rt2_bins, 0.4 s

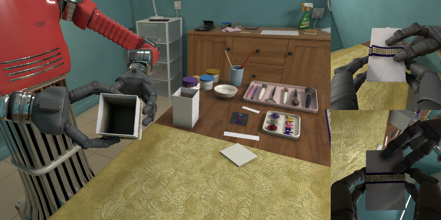R 559 -140 201, 67 67 -33, -22 60 76, 75, tips 18 -46 146, 18 45 146, -18 42 146, -18 -46 146. L 559 -99 188, 41 -88 -24, -90 -44 8, 69, tips 18 43 147, 18 -42 147, -18 -42 146, -18 43 146. Camera 860 -447 437, -44 77 -47, 88 48 -4

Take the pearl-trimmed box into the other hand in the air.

0 128 128 128 128 128 128 135 128 129 128 128 127 129 128 127 128 128 129 127 128 128 128 128 128 128 96 128 134 128 128 123 128 128 123 128 128 134 128
